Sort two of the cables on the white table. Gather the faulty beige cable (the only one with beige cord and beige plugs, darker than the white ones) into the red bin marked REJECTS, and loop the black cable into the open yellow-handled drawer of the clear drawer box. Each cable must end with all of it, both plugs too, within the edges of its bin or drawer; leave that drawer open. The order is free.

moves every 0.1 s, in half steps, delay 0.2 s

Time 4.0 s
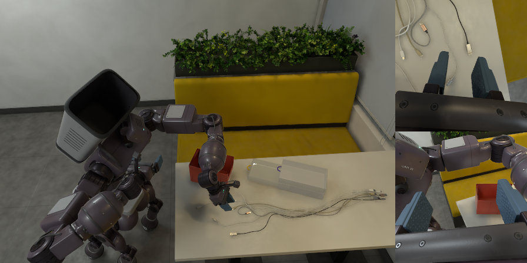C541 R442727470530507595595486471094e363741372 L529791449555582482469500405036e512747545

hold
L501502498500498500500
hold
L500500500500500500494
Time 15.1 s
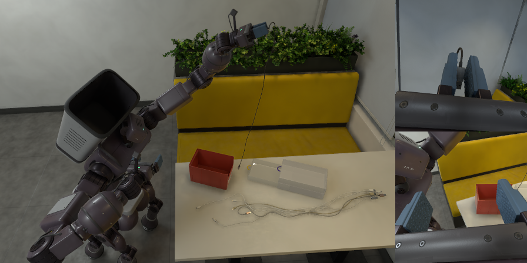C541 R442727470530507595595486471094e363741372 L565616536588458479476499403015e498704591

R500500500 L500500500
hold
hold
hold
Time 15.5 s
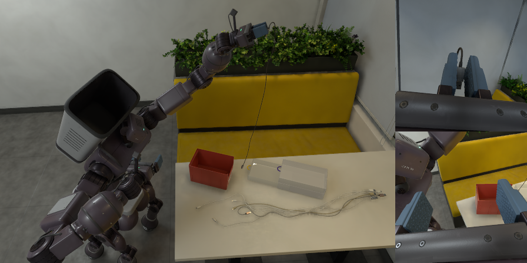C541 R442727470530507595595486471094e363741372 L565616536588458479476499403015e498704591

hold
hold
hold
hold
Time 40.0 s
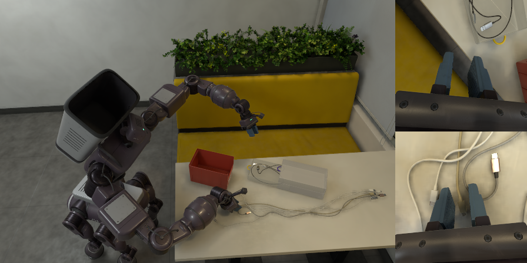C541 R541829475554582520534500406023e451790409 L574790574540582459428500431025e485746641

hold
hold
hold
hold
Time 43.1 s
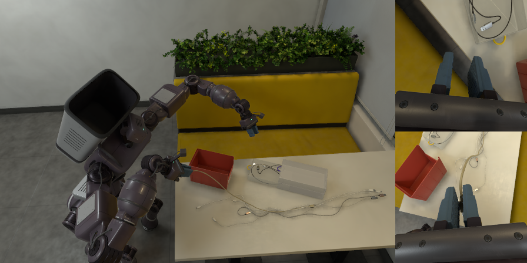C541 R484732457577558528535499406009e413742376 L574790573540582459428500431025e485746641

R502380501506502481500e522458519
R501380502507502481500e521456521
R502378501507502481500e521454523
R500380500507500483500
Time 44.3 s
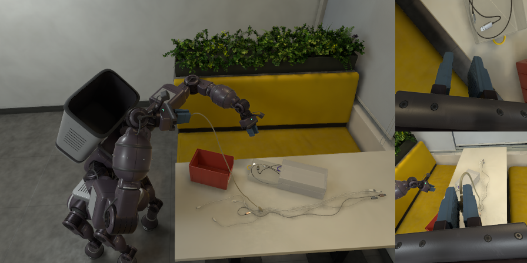C541 R488662459593520531532500405009e429718391 L574790573540582459428500431025e485746641

R547454518507508475500
R534470512505504483500e516494517
R517486505503502490500 Le500498500
hold
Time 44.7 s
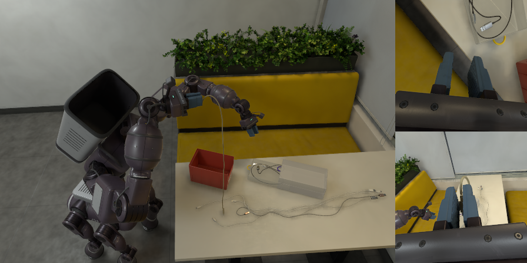C541 R500647463597498525525500403009e437715400 L574790573540582459428500431025e485746641

hold
R498500499
hold
R504502499
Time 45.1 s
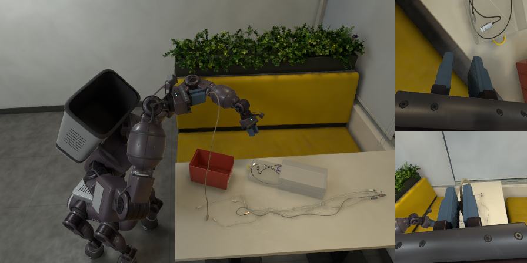C541 R501646464597495525525500403009e437714400 L574790574540582459428500431025e484745641

hold
hold
hold
hold
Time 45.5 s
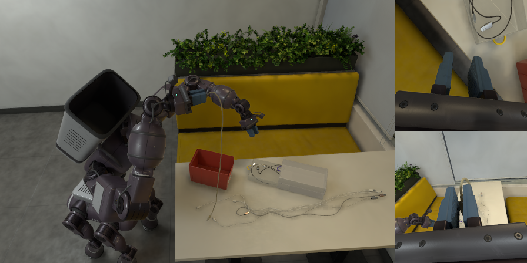C541 R501646464597495524525500403009e437714400 L574790573540582459428500431025e484745641

hold
R498476499501498496500
R498452499502496494500
R498430501502494494500
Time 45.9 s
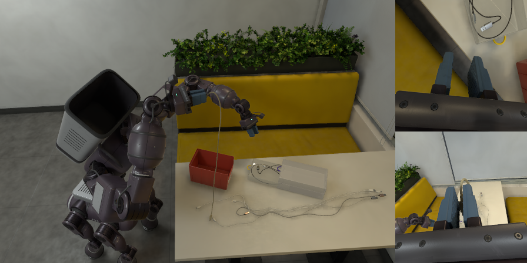C541 R502646464597495524525500403009e437714400 L574790573540582459428500431025e485745641

R498420506501494496500
R495410517502494494500
R493408533502494494500
R486408556502496494500
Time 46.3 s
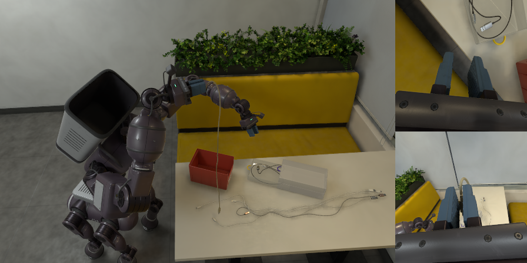C541 R501631464596492528529500404009e438705408 L574790573540582459428500431025e485745641

R483414572504496495500
R481424582504496495500
R481440580502494494500e512460582
R482466578502494492500e523480571
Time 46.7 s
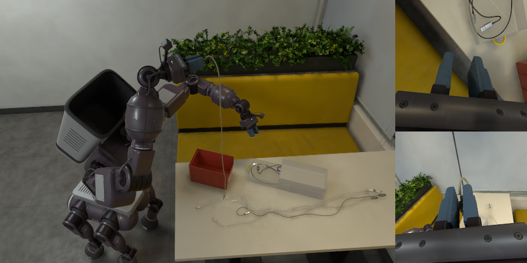C541 R499613476594488532532501405009e439693424 L574790573540582459428500431025e485745641

R483488580502494494500e527498558
R482500578502496494500e524502548
R479500579502494494500e521500550
R481500580504494495500e522504554
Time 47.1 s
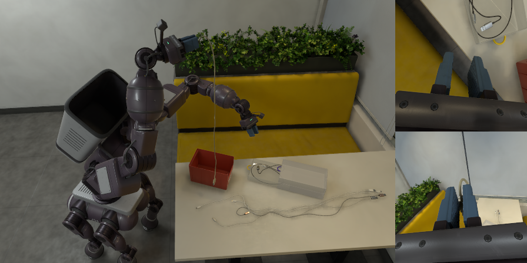C541 R495607492592484535536500407009e443690437 L574790573540582459428500431025e485745641

R485502581504494495500e522504560
R481500582502494494500e521506564
R479498581502494494500e520508568
R479498579502494494500e518508574
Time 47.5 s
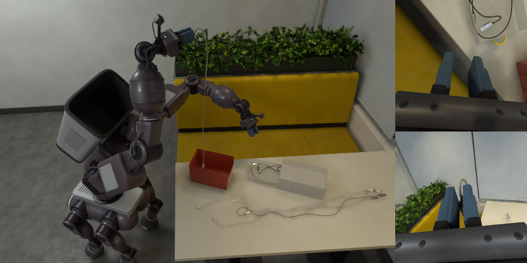C541 R492607509590480539539501408009e448691449 L574790573540582459428500431025e485746641

R484502577502496494500e518512576
R488504563502496494500e514512560
R491500547504494495500e509508542
R491498523e504504522
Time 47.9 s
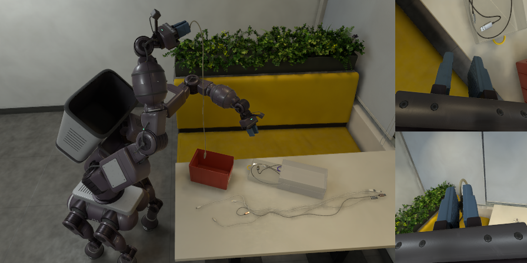C541 R488607524588477542543500410009e451693463 L574790573540582459428500431025e485745641

R496500507
hold
hold
hold
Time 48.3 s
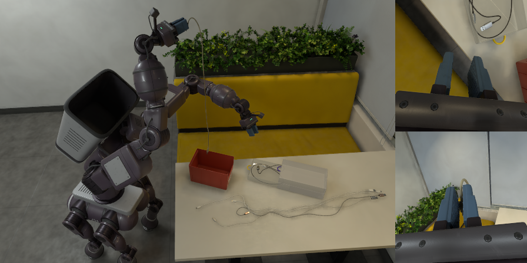C541 R486607529586474543545500411009e452694466 L574790574540582459428500431025e485746641

R498498501
R504502499
hold
hold
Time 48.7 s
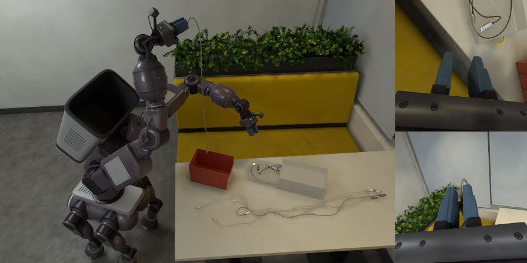C541 R486607529586474543545500411009e451694466 L574790573540582459428500431025e485746641

hold
hold
hold
hold
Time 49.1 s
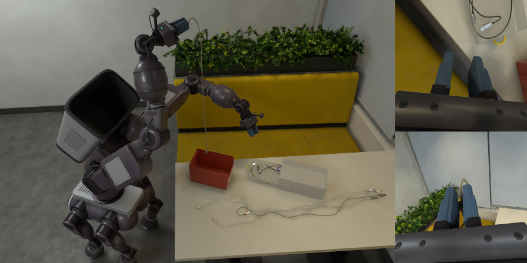C541 R486607529586474543545500411009e451694466 L574790573540582459428500431025e485745641

hold
hold
hold
hold
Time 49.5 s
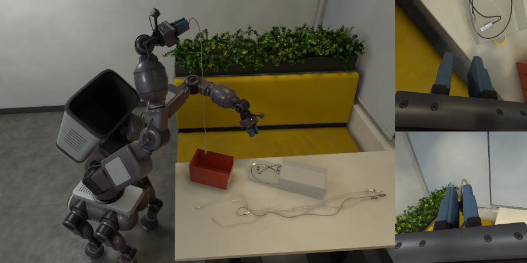C541 R486607529586474543545500411009e451694466 L574790573540582459428500431025e485745641

hold
hold
hold
hold
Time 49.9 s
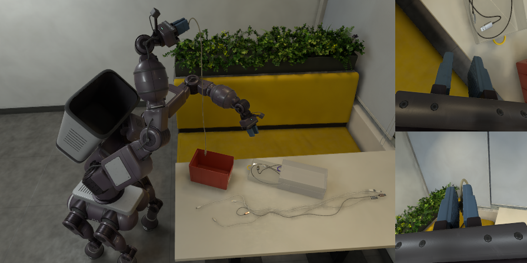C541 R487607529586474543545500411009e451694466 L574790573540582459428500431025e485746641

hold
hold
hold
hold
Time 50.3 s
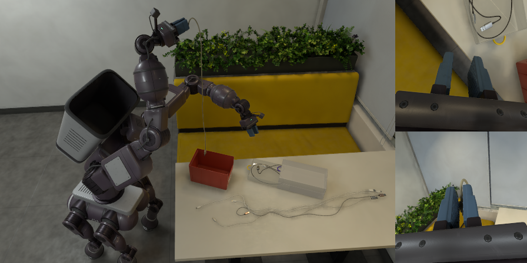C541 R487607529586474543545500411009e451694466 L574790573540582459428500431025e485746641

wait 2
R494516515
R486536533501500498500
R478560554501502496500
R476578562
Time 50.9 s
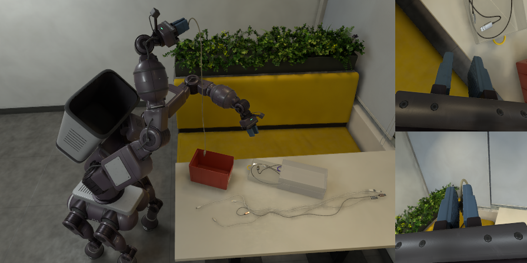C541 R486609531586474543545500411009e453695466 L574790573540582459428500431025e485745641

R479594550500504500500
R491604531499504502500
R516606502499506504500e542566483
R539602480496506507500e539568472
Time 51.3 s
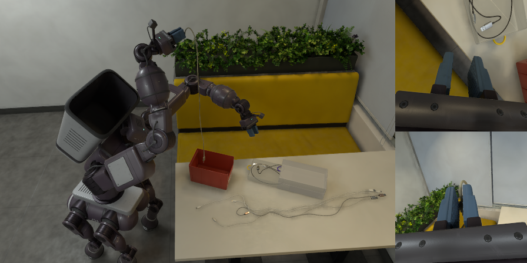C541 R481625541587473541543500410009e459705467 L574790574540582459428500431025e485745641

R564592466495506511500e535566466
R575578463494506513500e527558464
R587568465493506517500e521552469
R597564466493506517500e517546471
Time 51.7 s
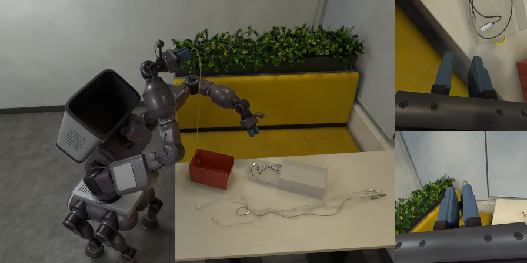C541 R488643538589477539540500408009e465715463 L574790573540582459428500431025e484745641

R599558466493504517500e513542475
R592558464493502519500e512540474
R578566454491500523500e510540465
R554576443490498526500e508542457
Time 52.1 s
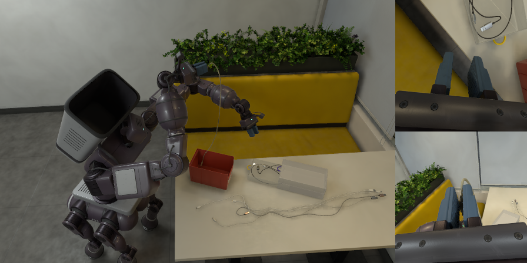C541 R509658531593491536536500407009e470727455 L574790573540582459428500431025e484745641

R499578446487494530500e504538451
R448574458487488532500e501532454
R417574485485486531500
R415578505484486533500
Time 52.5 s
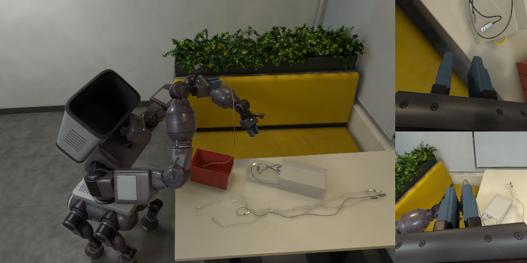C541 R515673520592511538539500408009e471735446 L574790573540582459428500431025e484745641

R423580530482488534500
R425574545482490534500e501488519
R431572559479492536500e492462512
R440574564479494536500e484440504
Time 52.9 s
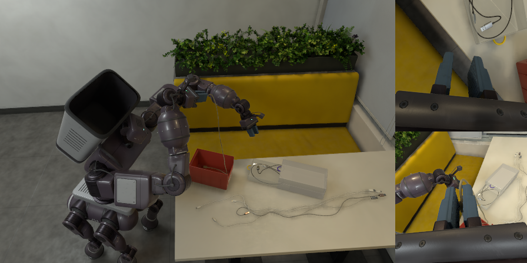C541 R499689522582535544547500412009e471737446 L574790573540582459428500431025e485745641

R451574569479496536500e488446519
R459572571481500536500e492454541
R466568575481502536500e495462555
R466566574480502534500e498474566
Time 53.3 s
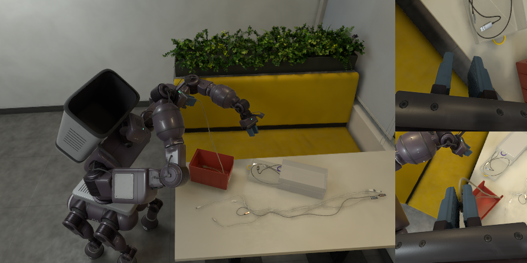C541 R487704535569560540550500414009e469727450 L574790573540582459428500431025e485745641

R472568569480502534500e501492569
R480578561482506534500e498490558
R497590541485510529500e502504538
R510600517489512524500
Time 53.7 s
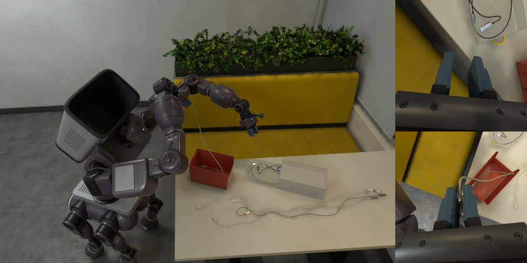C541 R481718550553580529548500412009e468723463 L574790573540582459428500431025e485745641

R530606490494514515500
R542602470496516507500
R548596456500520500500e509532448
R548590449501522498500e503522438
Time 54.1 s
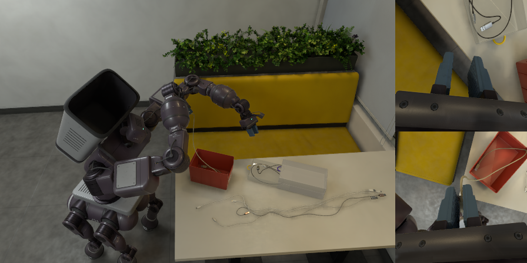C541 R484738552543589519540500408009e471732463 L574790574540582459428500431025e485745641

R545590444501526496500
R546592442501530496500
R545590446502534494500
R545586453501538496500 L500500500
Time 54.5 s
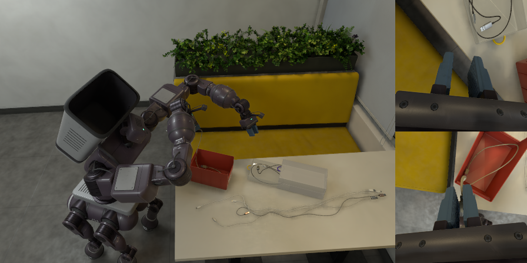C541 R493755543546588513527500404009e472736454 L574790574540582459428500431025e484745641

R545590465501540498500
R549594475499540502500
R548600478499536504500
R543596479500534506500
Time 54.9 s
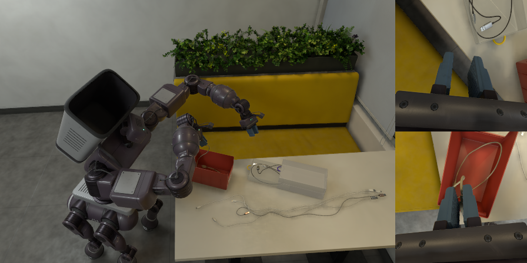C541 R503776533550587499498500400009e473749448 L574790574540582459428500431025e484745641

R532580482502526507500
R520558487502518507500
R509530492
hold
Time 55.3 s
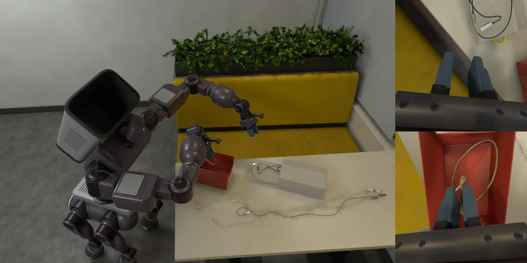C541 R511794529544589489476500403009e474759449 L574790573540582459428500431025e484745641

R500500500500500500500
hold
hold
hold
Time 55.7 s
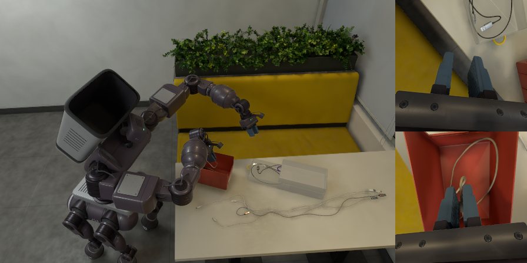C541 R512796528543590488474500403009e474760449 L574790574540582459428500431025e484745641

hold
hold
hold
hold
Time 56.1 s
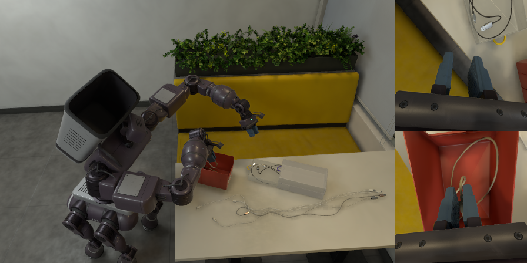C541 R512796528543590488474500403009e474760449 L574790574540582459428500431025e485745641

hold
R506518495500504500500
R512538493500508500500
R520564489499510502500
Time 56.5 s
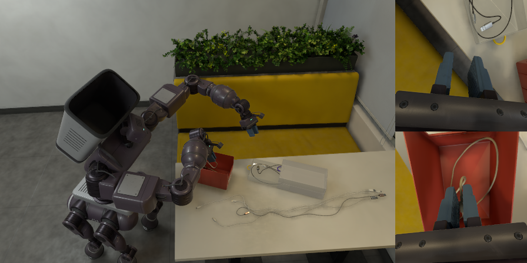C541 R512796528543590488474500403009e474760449 L574790574540582459428500431025e485745641

R522576490499510502500e498534501
R524578490
R521574492
R519562493
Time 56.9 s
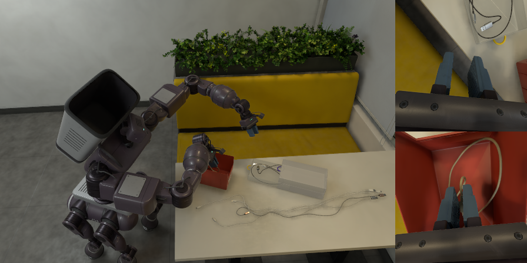C541 R516810526541590485467499405009e473767450 L574790573540582459428500431025e484745641

R514548494
R507524498
hold
hold
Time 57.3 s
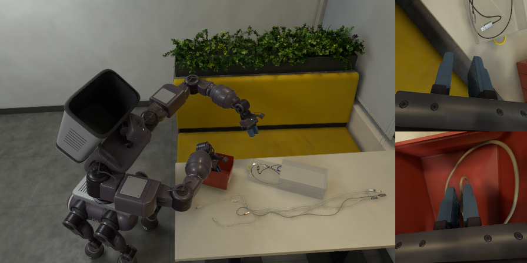C541 R519820525541590485467499405009e473772450 L574790573540582459428500431025e485745641

R500500500502502501500
hold
hold
hold
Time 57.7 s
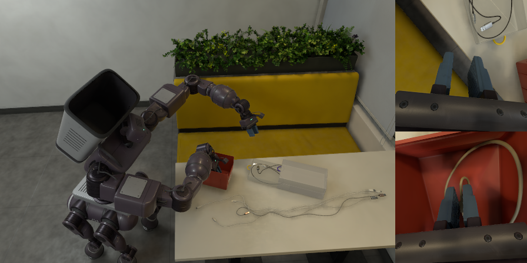C541 R519821525541590485467500406009e473773450 L574790574540582459428500431025e485745641

hold
hold
hold
hold
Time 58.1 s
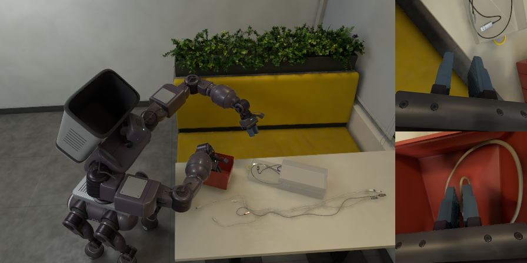C541 R519821525541590486467500406009e473773450 L574790573540582459428500431025e485745641

hold
hold
hold
hold
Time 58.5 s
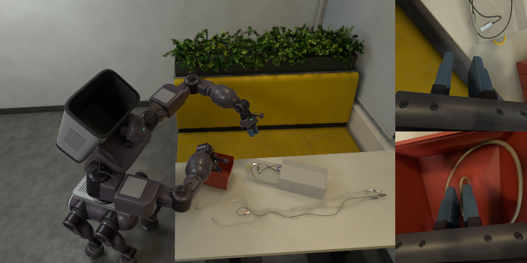C541 R519821525541590485467500406009e473773450 L574790574540582459428500431025e485745641

R500500500500500500518
hold
hold
hold
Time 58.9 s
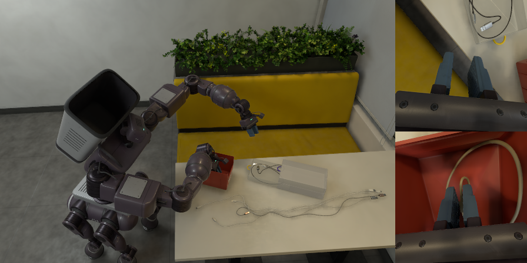C541 R519821525541590485467500406009e473773450 L574790574540582459428500431025e485745641

hold
hold
R500496500
R498482499
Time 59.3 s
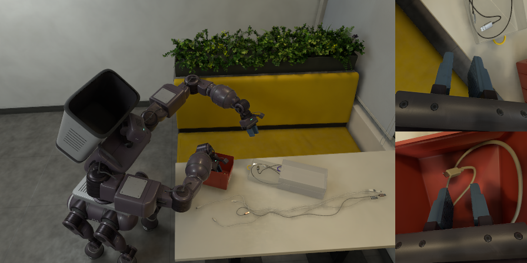C541 R519821525541590485467500406027e473773450 L574790574540582459428500431025e485745641

R498464501 L500500500500500500540
R498440501 L500500500500500500540
R498422501 L500500500500500500540
R496410501 L500500500500500500540
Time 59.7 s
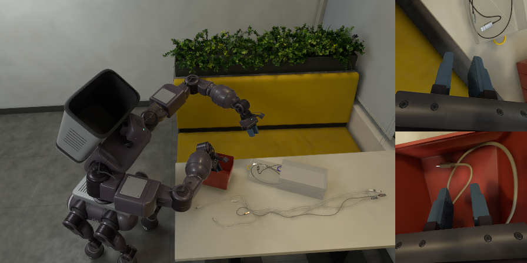C541 R519817525541590486467500406027e473770449 L574790573540582459428500431025e485745641

R496406501498498499540 L500500500500500500540
R496404499499498498540 L500500500500500500540
R499402496497498495540e499438496 L500500500500500500529
R503400490496494491540e496436491
